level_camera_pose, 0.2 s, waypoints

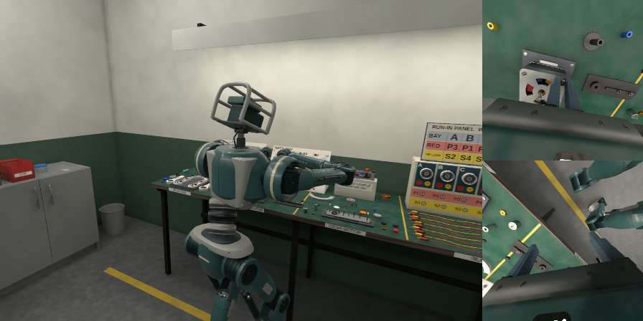R 227 485 1283, 2 100 1, -84 2 -55, 100. L 163 525 1544, 3 100 2, 89 -2 -45, 10. Base. Camera 611, 0 23 97, 100 -2 0
R557621571502600501416502445100 L541631636503600502589498455010 B500500500

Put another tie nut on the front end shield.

L541632636503600502589498455000
